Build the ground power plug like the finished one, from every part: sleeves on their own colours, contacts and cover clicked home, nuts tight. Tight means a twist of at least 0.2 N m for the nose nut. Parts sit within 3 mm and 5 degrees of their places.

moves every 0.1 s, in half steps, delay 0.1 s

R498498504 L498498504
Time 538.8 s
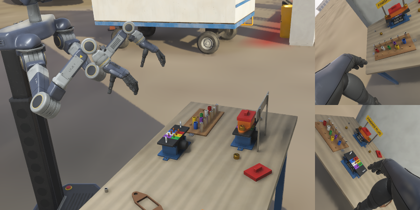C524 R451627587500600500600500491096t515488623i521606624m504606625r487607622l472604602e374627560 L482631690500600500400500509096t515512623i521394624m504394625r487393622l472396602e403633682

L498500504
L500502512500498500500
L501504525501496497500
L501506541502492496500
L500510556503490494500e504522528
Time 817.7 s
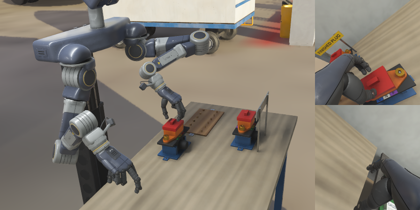C524 R459665473500600500589500454095t515492624i523602626m506602626r490540566l479539559e397664526 L504661586502600497411503545050t515485624i524420625m507420626r490459560l478460554e541593642

L551450532501502502500e478438620
L567462546r500499503l501500504e456446648
L572472555r500500502e440478661
L568474564501500502500l500500501e421502655
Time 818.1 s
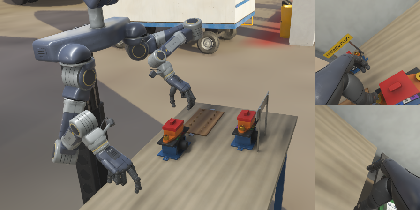C524 R459665473500600500589500454095t515492624i523602626m506602626r490540566l479539559e397664526 L517651594501600498411502545060t515490624i524416625m507415625r490458564l479461559e536581666

L560472570r500501501
L554470576502502499500
L547472579r500501501
L541474582503500501500
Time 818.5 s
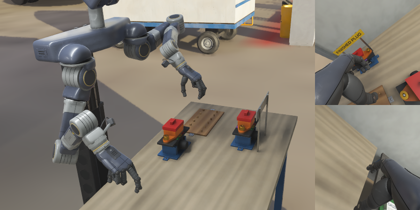C524 R459665473500600500589500454095t515492624i523602626m506602626r490540566l479539559e397664526 L530645609500600499411501546060t515490624i524416625m507415625r490459565l479461560e516580697

L533488571503500501500
L523516549
L513528525
L505516509
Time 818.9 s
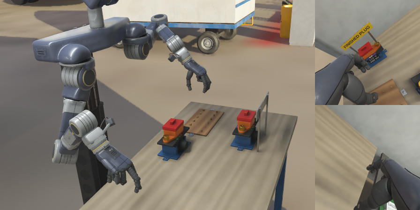C524 R459665473500600500589500454095t515492624i523602626m506602626r490540566l479539559e397664526 L536645622500600500411500546060t515490624i524416625m507415625r490460566l479461560e495580710

hold
hold
hold
hold
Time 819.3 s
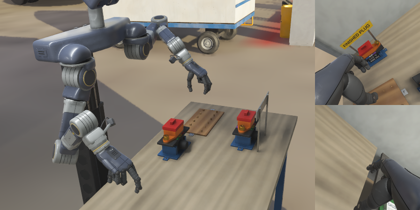C524 R459665473500600500589500454095t515492624i523602626m506602626r490540566l479539559e397664526 L537646623500600500411500546060t515490624i524416625m507415625r490460566l479461560e495582711

hold
hold
hold
hold
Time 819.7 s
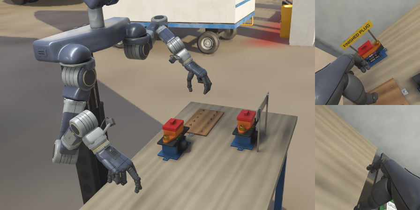C524 R459665473500600500589500454095t515492624i523602626m506602626r490540566l479539559e397664526 L537646623500600500411500546060t515490624i524416625m507415625r490460566l479461560e495582711

hold
hold
hold
hold
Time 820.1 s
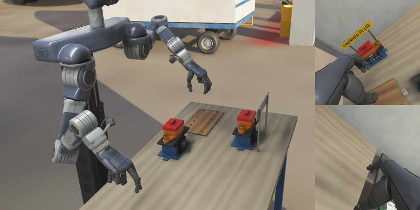C524 R459665473500600500589500454095t515492624i523602626m506602626r490540566l479539559e397664526 L537646623500600500411500546060t515490624i524416625m507415625r490460566l479461560e495582711

done
